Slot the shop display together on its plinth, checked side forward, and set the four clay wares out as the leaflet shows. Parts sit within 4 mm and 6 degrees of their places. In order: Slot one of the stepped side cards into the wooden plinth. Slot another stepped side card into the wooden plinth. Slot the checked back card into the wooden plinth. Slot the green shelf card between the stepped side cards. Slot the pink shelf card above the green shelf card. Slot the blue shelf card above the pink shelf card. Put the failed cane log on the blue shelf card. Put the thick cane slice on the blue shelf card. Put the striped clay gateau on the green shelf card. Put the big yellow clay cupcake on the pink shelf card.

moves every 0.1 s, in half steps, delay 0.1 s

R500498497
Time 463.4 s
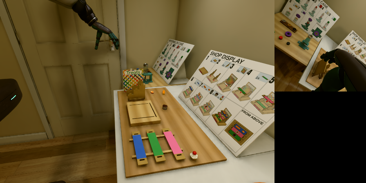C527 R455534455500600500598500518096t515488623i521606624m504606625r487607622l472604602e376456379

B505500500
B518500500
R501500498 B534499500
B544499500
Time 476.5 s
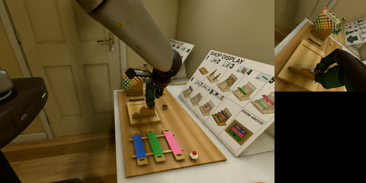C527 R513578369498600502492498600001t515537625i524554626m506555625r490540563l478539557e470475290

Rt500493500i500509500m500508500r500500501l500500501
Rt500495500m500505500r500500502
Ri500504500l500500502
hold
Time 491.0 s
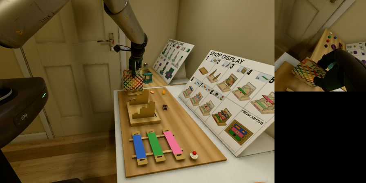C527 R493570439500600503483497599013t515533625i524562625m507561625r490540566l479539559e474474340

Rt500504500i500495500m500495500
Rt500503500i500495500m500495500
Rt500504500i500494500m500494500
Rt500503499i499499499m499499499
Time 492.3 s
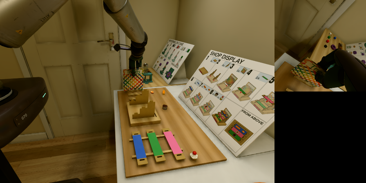C527 R493568439500600503483497599001t515539624i523555625m506555625r490541563l479540557e473473340

R527478460500534500500
R534486450500544500500
R539492444500548500500
R540494443500550500500
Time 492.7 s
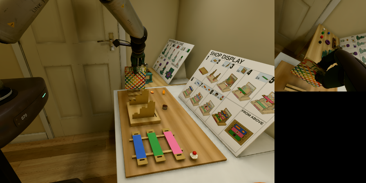C527 R497564434501600503499497600001t515540624i523555625m506555625r490541563l479540557e469466337

R540494443500550500500
R540494443499550502500
R540494443499550502500
R540494440500550500500
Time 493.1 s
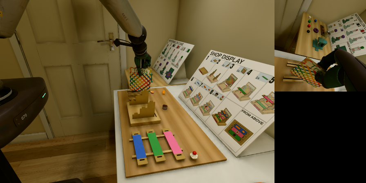C527 R504563425501600502527498596001t515540624i523555625m506555625r490541563l479540557e463459335

R538494439500550500500
R536494439500550500500
R534494438498550499500
R530494437498550499500
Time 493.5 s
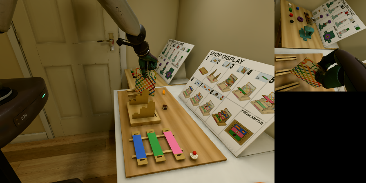C527 R511563415501600502553498584001t515540624i523555625m506555625r490541563l479540557e456453338

R527494434497550500500
R521496432499550502500
R519498431500550500500
R516498431500550500500
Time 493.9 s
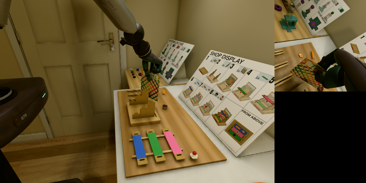C527 R515562405500600501575499566001t515540624i523555625m506555625r490541563l479540557e448448344

R516498431500550500500
R516498431499550502500
R516498431499548502500
R514498434497546500500
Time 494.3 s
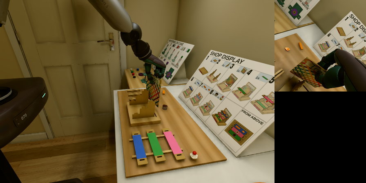C527 R518563394500600501591500542001t515540624i523555625m506555625r490541563l479540557e440447353

R512496446498538499500
R507496459498528499500
R504498475500516500500
R500500487500508500500
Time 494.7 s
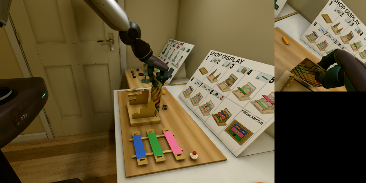C527 R520562385500600501598500520001t515540624i523555625m506555625r490541563l479540557e434448361

hold
R500498497
hold
hold
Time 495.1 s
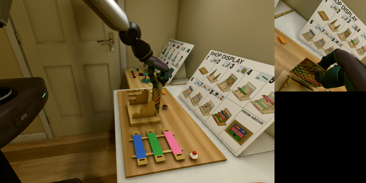C527 R521562384500600501599500517001t515540624i523555625m506555625r490541563l479540557e433448362

hold
R488504498497498498500
R480508497495498496500
R476514499495498496500
R480514497495498496500
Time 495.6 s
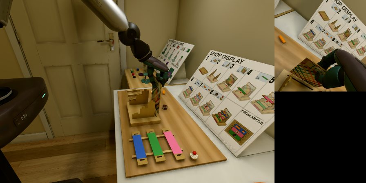C527 R520563384501600499598499518001t515540624i523555625m506555625r490541563l479540557e432448363

R487512497
R492506497
hold
hold
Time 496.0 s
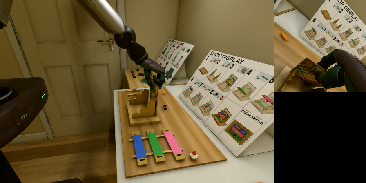C527 R517565383502600497598498519001t515540624i523555625m506555625r490541563l479540557e430449365

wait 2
R498500499
R498502499
R498506499
R500508497
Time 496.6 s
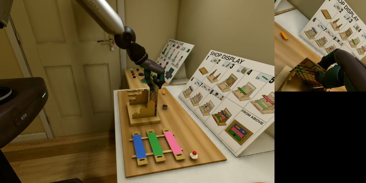C527 R517565383502600497598498519001t515540624i523555625m506555625r490541563l479540557e430449366

R500510497
hold
hold
hold
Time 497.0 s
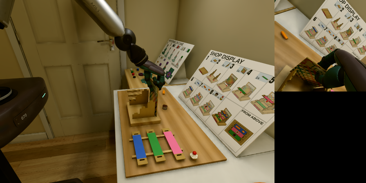C527 R517567383502600497598498519001t515540624i523555625m506555625r490541563l479540557e432450366

hold
R497508498
R497516498
R498516499
hold
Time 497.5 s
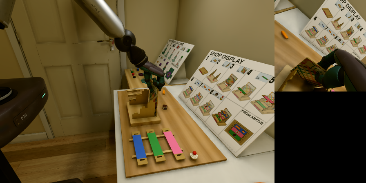C527 R517568383502600497598498519001t515540624i523555625m506555625r490541563l479540557e432450366

R500502497
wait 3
Rt500501500
Rt499500500i500501500m500500501
Rt500498500i500502500m500502500
Rt500496500i500505500m500505500
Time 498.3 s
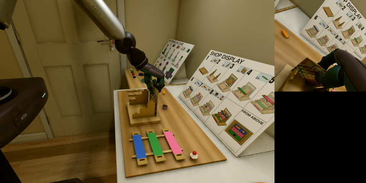C527 R517570383502600497598498519001t514539624i523555625m506555625r490541563l479540557e433451367

Rt500493500i500506500m500507499r500500501l500500501
Rm500505500r500500502
Rt501496500l500500502
Rr500500502
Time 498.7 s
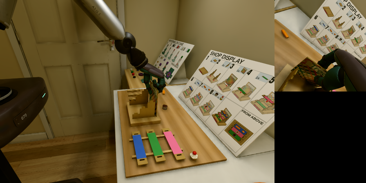C527 R517570383502600497598498519013t514533624i523561625m506562625r490541564l479540557e433451367

R498500499r500499502
Rr500499502l500499501
Rr500499502
hold
Rr500500502
hold
R497500498t500494500i500506500m500506500
R497488498t500489500i500511500m500511500
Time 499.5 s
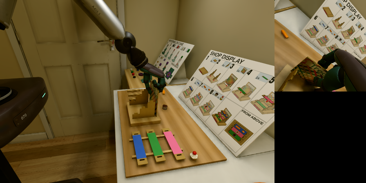C527 R517569383503600497598498519016t515531624i523562625m506562625r490540566l478539559e433451367

R497472498
R499444494
R504420485r500500499
R516420451
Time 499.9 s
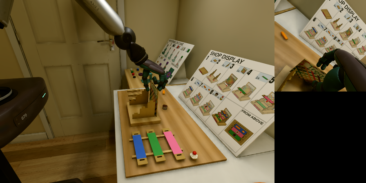C527 R517564383502600497598498519036t515521624i524573625m506573625r490540567l478539559e431449366

R523438416502500501500
R522476392
R512512385503502502500
R494548388
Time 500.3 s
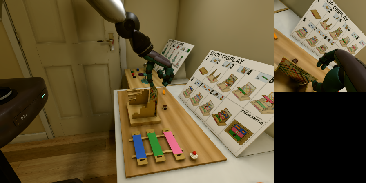C527 R521556370502600498598499518037t515521624i524573625m506573625r490540566l478539559e430443354

R482576391
R474592395502502501500
R472596396
R471594401
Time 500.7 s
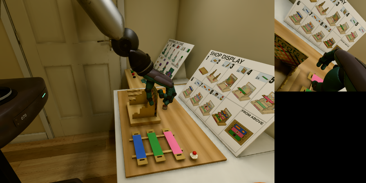C527 R518568353501600498598500517037t515521624i524573625m506573625r490540566l478539559e441443339

R472590406503500502500e577542393
R477574423e563540407
R485554442e546534429
R489532466e527520460
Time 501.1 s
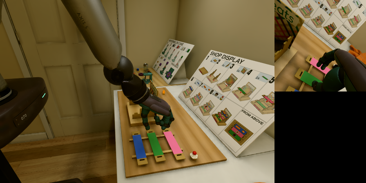C527 R514582338500600499599500517037t515521624i524573625m506573625r490540566l478539559e453449323

Re513512480
hold
hold
hold
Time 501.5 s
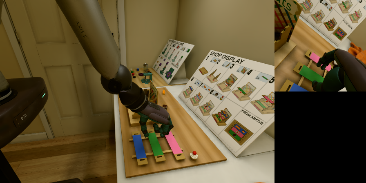C527 R513585335500600500599500517037t515521624i524573625m506573625r490540566l478539559e457451318

R501510498501502498500
R501522498
R501536498
R500542500
R500538500
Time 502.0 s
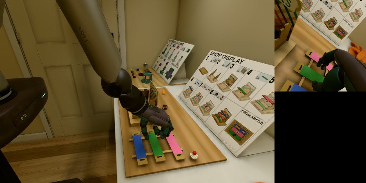C527 R514588335500600500599500516037t515521624i524573625m506573625r490540566l478539559e459454317

R498528499
R498516499
hold
hold
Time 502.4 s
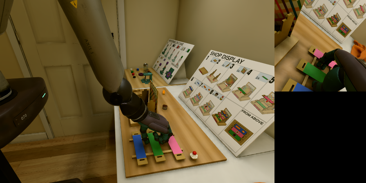C527 R514594335500600500599500516037t515521624i524573625m506573625r490540566l478539559e464458317

hold
hold
Rt500505500i500496500m500495500
hold
Rt500505500i500496500m500495500
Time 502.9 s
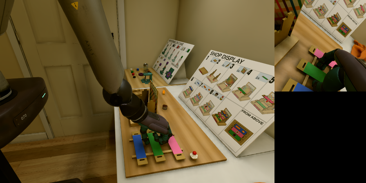C527 R514594335500600500599500516032t515523624i524571625m506570625r490540566l478539559e464458317

Rt500504500i500496500m500495500
Rt500499500i500496500m501500500
Rt500501500i500501500m500499500
Rt500504499i500501500m500499499r500500498l500500499
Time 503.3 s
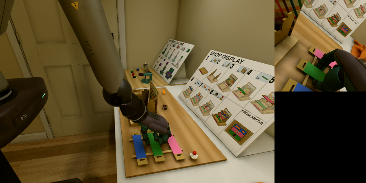C527 R514594335500600500599500516028t515524625i524567625m506568626r490540566l478539559e464458317

Rm500498499l501500498
Ri500499499r500500497
Ri500498500r500501498
Rr500501498l500501499
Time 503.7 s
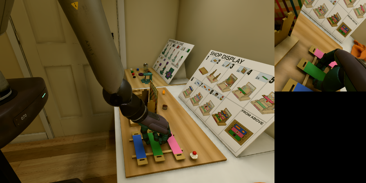C527 R514594335500600500599500516027t515526624i524569625m506568625r490540564l479539558e464458317

hold
hold
R497484500
R496468505
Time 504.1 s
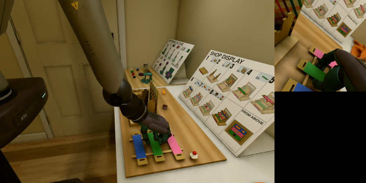C527 R514594335500600500599500516027t515526624i524568626m507568625r490541563l479540557e464458317

R491442518
R484424533
R477408548
R471400559
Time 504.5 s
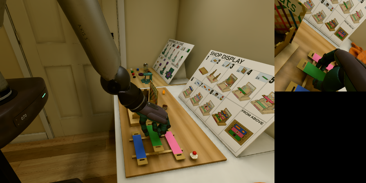C527 R512585339500600500599500516027t515525624i524568626m507568625r490541563l479540557e458452320

R466404572
R461418581
R457438593
R454458604
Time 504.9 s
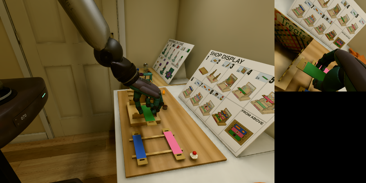C527 R507570351500600500599500516027t515525624i524568626m507568625r490541563l479540557e441442331

R451478610e426494600
R449492613
R451512604
R456528590
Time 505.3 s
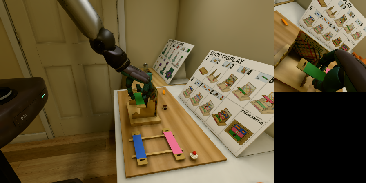C527 R500567368500600500599500516027t515525624i524568626m507568625r490541563l479540557e429440347

R465550570
R477566548
R485568529
R492558514
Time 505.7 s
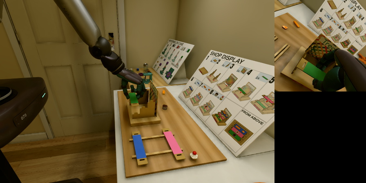C527 R494575380500600500599500516027t515525624i524568626m507568625r490541563l479540557e427445360

R495536506
R497518500
hold
hold
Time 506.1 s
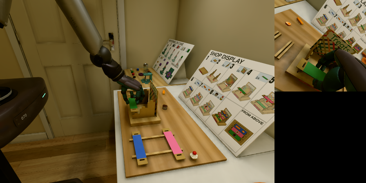C527 R494581381500600500599500516027t515525624i524568626m507568625r490541563l479540557e434449362

hold
R502504497503498500500
R507510498506496499500
R508512496506496499500
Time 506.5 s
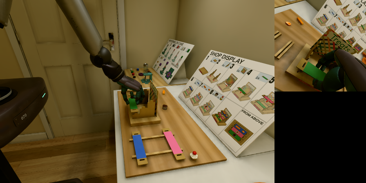C527 R494582381500600501599500517027t515525624i524568626m507568625r490541563l479540557e435449362

R507512498506496499500
R504510498
R501510498
R500512497
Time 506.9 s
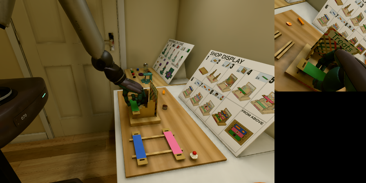C527 R495584381500600503598499519027t515525624i524568626m507568625r490541563l479540557e441450358

R498512499
R498510499
hold
hold
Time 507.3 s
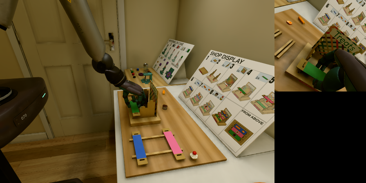C527 R495586381500600503598499519027t515525624i524568626m507568625r490541563l479540557e443451359

hold
Rt500502500m500499500
Rt500501500i500499500
Rt500499500i500501500m500501500
Rt500497500i500504500m500503500
Rt500497500m500503500
Ri500503500m500503500
Rr500500502l500500501
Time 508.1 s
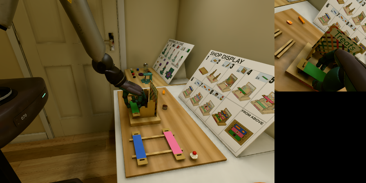C527 R495586381500600503598499519034t515522624i524572626m507571625r490541563l479540557e443452359

Rl500500502
Rr500500502
Ri500499500r500500502
Rl500499501
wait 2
R498490496t500499500i500501500m500501500
R498476496
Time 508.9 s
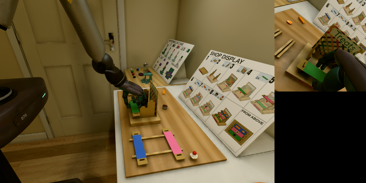C527 R495586381500600503598499519034t515522624i524571626m507572625r490541566l478539559e443452359

R501450493
R504426488
R514400476500502500500
R524384463
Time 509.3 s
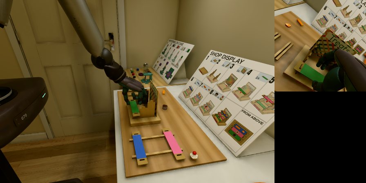C527 R496580380501600503598499519036t515521624i524572626m507573625r490541566l478539559e438447356

R532382454
R537392447
R540418443499500502500
R547448438
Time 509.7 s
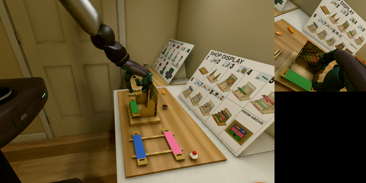C527 R500562374501600503598499518036t515521624i524572626m507573625r490541566l478539559e423439351

R548486436497502500500
R549516434
R545538436
R545550436498500499500
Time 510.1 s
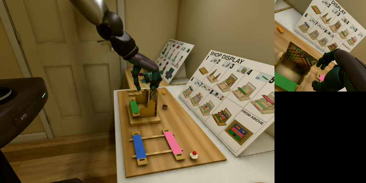C527 R508557364500600502598500518036t515521624i524572626m507573625r490541566l478539559e425438345

R544556438
R548564436
R553576427500502500500
R559584422
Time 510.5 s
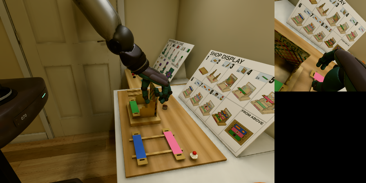C527 R516566354500600501598500518036t515521624i524572626m507573625r490541566l478539559e441442332

R559586419
R552578429
R540560443
R527540463
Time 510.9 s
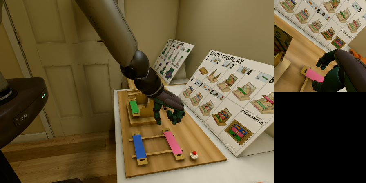C527 R526580341499600501599501517036t515521624i524572626m507573625r490541566l478539559e457452318

R513520480
R505508491498500499500
hold
hold
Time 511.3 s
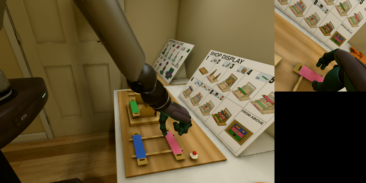C527 R529585337500600501599500517036t515521624i524572626m507573625r490541566l478539559e462457312

hold
R499510502
R499522502
R499536502
